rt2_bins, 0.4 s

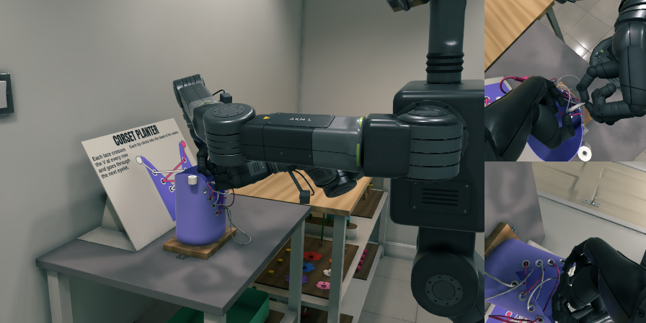R 479 31 174, 88 -27 -40, 30 96 0, 0, tips 18 37 106, 20 52 108, 7 45 65, -10 43 58, -21 41 52. L 509 19 176, -7 48 -87, 27 85 45, 6, tips 18 -32 106, 18 -62 108, 6 -43 74, -10 -40 66, -21 -39 59. Base. Camera 13 965 500, 39 -89 -25, -92 -40 1

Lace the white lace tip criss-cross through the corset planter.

0 132 127 128 128 129 130 254 128 128 128 128 128 128 128 128 128 128 128 128 128 128 128 128 128 121 128 128 128 240 128 128 128 128 128 128 128 128 128 128 128 128 128 128 128 128 128 128
